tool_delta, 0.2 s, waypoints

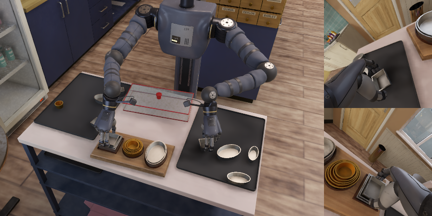R -214 974 858, 0 100 0, -30 0 -95, 60, tips 15 8 124, 24 83 125, 6 83 125, -10 42 56, -22 42 51. L 219 1004 866, 0 100 0, -11 0 99, 63, tips 15 -8 124, 24 -86 125, 6 -86 125, -10 -40 66, -21 -39 59. Base. Camera 1039, 1 68 74, 100 -2 0

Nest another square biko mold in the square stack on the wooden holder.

R500500501500500500501t500498500i500502500m500502500r500500500l501499500 L500500502500500500490t500495500i500504500m500504500r500500500l500500499 B500500500
